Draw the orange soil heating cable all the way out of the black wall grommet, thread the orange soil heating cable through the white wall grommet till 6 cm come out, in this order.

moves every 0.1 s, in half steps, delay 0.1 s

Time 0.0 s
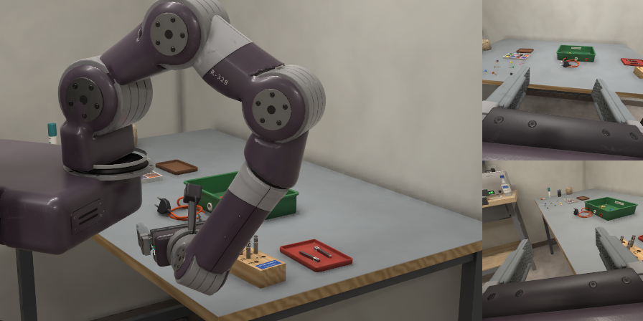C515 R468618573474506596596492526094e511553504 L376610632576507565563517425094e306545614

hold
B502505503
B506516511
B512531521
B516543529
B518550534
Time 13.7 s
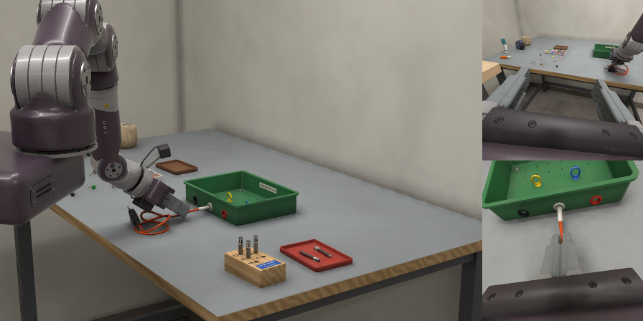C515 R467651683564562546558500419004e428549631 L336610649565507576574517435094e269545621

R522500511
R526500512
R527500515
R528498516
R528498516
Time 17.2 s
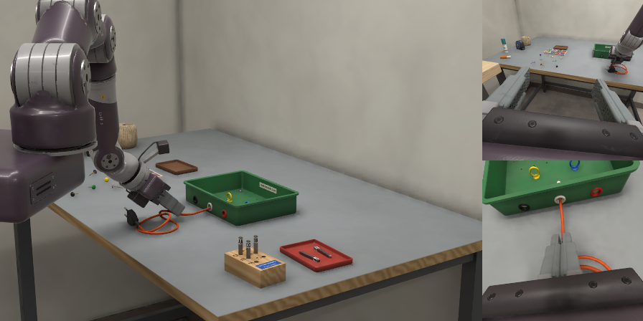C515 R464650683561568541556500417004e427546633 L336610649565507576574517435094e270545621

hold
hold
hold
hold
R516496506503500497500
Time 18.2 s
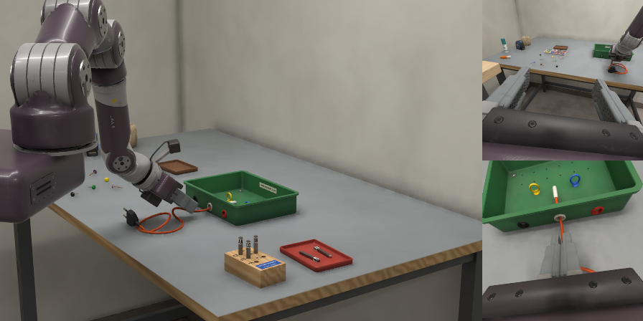C515 R472649686564564543556500417004e432548633 L336610649565508576574517435094e270545621

R528496513
R524498512503500500518
R513498506
R504498501
hold
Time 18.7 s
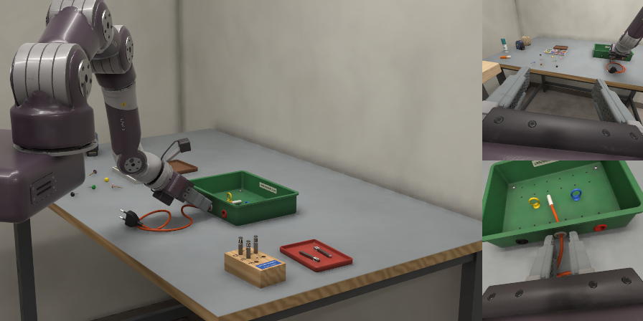C515 R478649689565562544555500417022e435551633 L336610649565508576574517435094e270545621

hold
hold
hold
hold
hold
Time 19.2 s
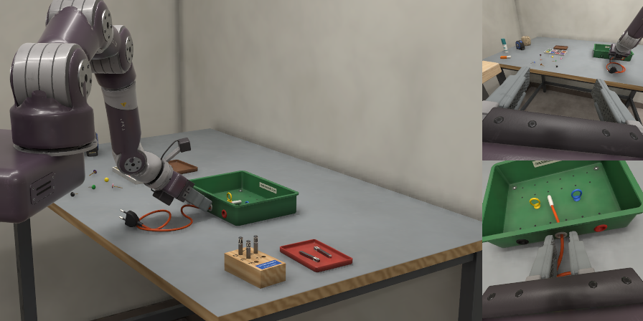C515 R478649690565562544556500417022e435551633 L336610649565507576574517435094e270545621

R495468493500500500508
R488436487500500500522
R479422482499500502500
R473420477497500503516
R465420473497500503500
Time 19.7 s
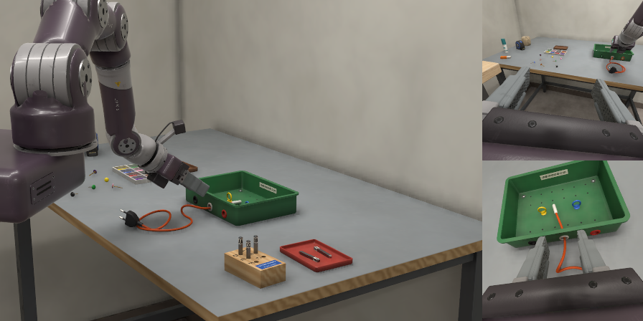C515 R474637687565562544556500417058e433540631 L336610649565507576574517435094e270545621

R464426472496500505500
R476452479
R492482491499502502500
hold
hold
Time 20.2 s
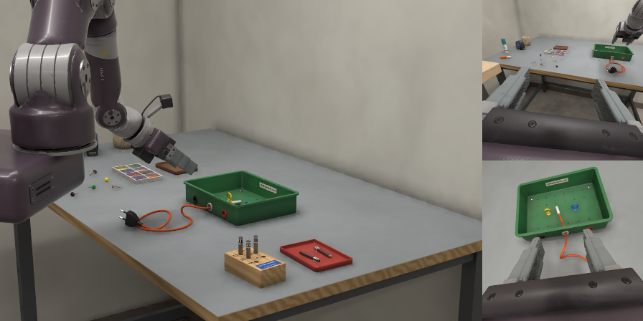C515 R468624683563564543556500417060e429524626 L336610649565507576574517435094e270545621

hold
hold
hold
hold
hold
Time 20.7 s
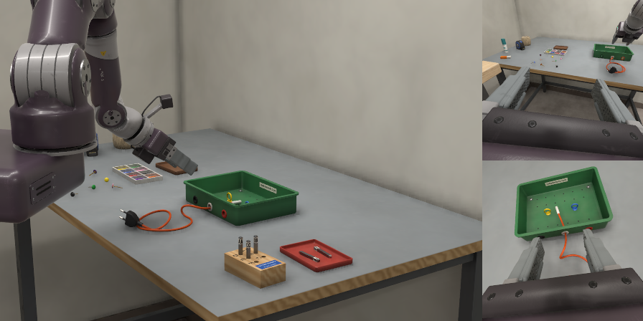C515 R468624683564564543556500417060e429524627 L336610649565507576574517435094e270545621

hold
hold
hold
hold
hold
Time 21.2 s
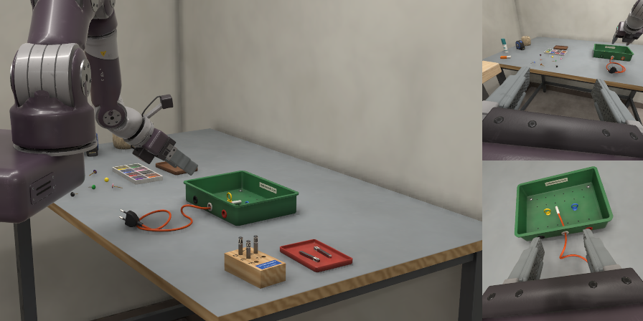C515 R468624683564564543556500417060e429524627 L336610649565507576574517435094e270545621

done
